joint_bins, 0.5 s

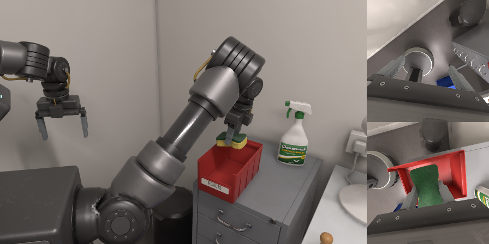R joints -21 139 -16 84 -34 53 71, 463 -617 922, 12 13 -98, 73 -69 0, 49. L joints 150 -14 -127 86 -35 60 -158, 452 -69 988, 0 0 -100, 0 -100 0, 110. Torso joints 515. Camera -370 -316 1417, 88 -14 -45, -15 -99 0

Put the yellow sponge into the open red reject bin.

110 107 137 142 136 92 132 110 128 128 128 128 128 128 128 255 128
